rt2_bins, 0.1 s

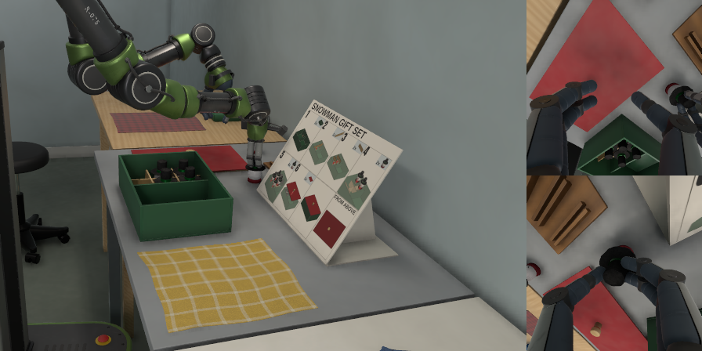R 594 175 69, 8 25 -97, -30 -92 -26, 20, tips 0 -19 145, 12 17 146, -12 19 146. L 486 322 153, 0 0 -100, 77 -64 0, 45, tips 0 31 145, 12 -30 146, -12 -30 147. Base. Camera 324 -1352 636, 18 91 -37, 98 -16 8

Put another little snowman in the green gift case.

0 128 128 128 128 128 128 244 128 128 128 128 128 128 128 128 128 128 128 128 128 128 128 164 128 128 128 128 128 128 128 128 128 128 128 128
